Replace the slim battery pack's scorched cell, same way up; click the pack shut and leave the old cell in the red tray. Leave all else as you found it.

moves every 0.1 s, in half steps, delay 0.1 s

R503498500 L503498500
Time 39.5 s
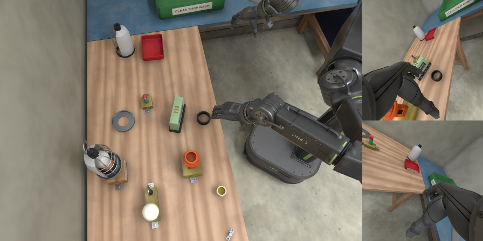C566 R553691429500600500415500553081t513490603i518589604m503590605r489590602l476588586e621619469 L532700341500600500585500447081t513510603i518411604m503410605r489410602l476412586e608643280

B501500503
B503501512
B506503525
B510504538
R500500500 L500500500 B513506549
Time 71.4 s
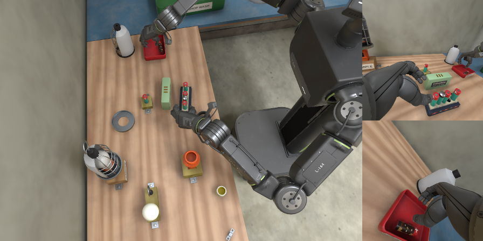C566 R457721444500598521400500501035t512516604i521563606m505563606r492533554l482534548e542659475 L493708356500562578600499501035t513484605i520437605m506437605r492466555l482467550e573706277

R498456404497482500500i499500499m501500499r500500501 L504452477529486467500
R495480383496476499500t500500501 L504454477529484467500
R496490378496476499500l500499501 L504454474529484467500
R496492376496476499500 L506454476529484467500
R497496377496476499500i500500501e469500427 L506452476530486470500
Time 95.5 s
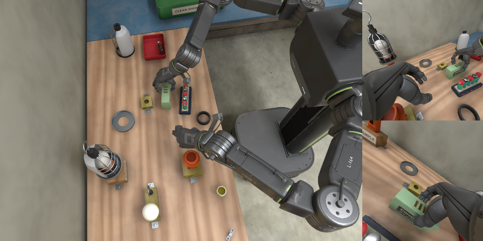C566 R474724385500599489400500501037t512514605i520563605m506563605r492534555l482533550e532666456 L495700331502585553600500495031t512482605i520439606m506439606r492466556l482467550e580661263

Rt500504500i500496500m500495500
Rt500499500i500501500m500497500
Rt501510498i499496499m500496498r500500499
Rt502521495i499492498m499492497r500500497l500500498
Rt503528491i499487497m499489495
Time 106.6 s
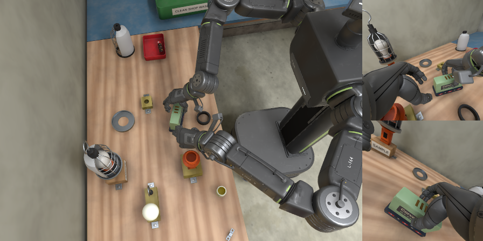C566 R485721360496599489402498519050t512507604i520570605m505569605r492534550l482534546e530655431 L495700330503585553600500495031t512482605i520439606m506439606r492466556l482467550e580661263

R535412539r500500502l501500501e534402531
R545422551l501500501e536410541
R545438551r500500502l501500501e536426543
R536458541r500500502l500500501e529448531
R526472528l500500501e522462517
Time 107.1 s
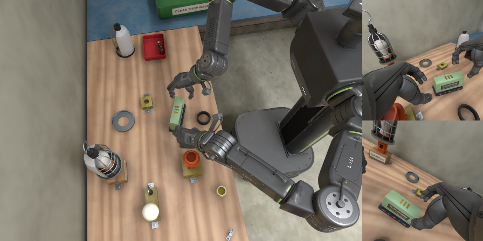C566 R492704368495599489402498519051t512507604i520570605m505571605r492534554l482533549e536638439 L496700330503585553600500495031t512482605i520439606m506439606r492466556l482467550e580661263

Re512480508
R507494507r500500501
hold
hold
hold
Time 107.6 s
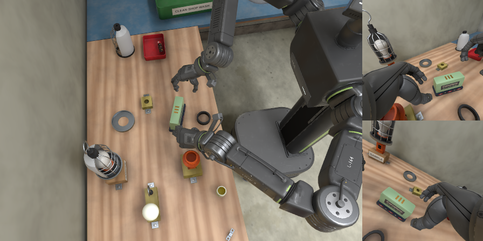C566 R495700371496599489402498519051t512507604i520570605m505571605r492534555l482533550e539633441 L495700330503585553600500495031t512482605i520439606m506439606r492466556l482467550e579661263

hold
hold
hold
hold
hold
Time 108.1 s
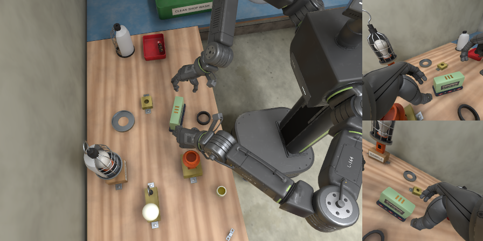C566 R495700371496599489402498519051t512507604i520570605m505571605r492534556l482533550e539633441 L495700330503585553600500495031t512482605i520439606m506439606r492466556l482467550e579661263

hold
hold
hold
hold
hold
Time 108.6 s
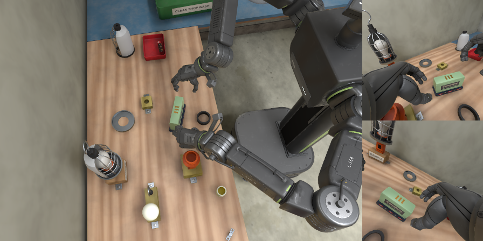C566 R495700371496599489402498519051t512507604i520570605m505571605r492534556l482533550e539633441 L495700330503585553600500495031t512482605i520439606m506439606r492466556l482467550e579661263

done
